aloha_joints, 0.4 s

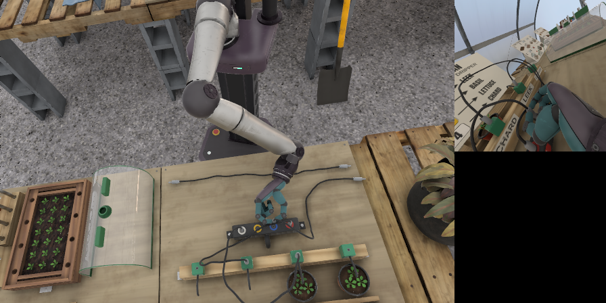R joints -10 92 46 86 24 -94 35, 609 300 81, 86 41 -30, 44 -90 2, 1, tips 18 34 106, 18 56 108, 7 45 63, -10 43 56, -22 42 51. Torso joints 829. Base. Camera 845 322 958, -44 -22 -87, -26 96 -11
[-0.176, 1.605, 0.808, 1.502, 0.411, -1.643, 0.616, 0.01, 0.018, 0.034, 0.106, 0.018, 0.056, 0.108, 0.007, 0.045, 0.063, -0.010, 0.043, 0.056, -0.022, 0.042, 0.051, 0.829, 0.000, 0.000, 0.000]

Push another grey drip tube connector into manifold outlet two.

[-0.188, 1.627, 0.808, 1.471, 0.405, -1.640, 0.631, 0.00, 0.019, 0.043, 0.102, 0.020, 0.048, 0.103, 0.007, 0.045, 0.063, -0.010, 0.043, 0.056, -0.021, 0.041, 0.051, 0.829, 0.000, 0.000, 0.000]
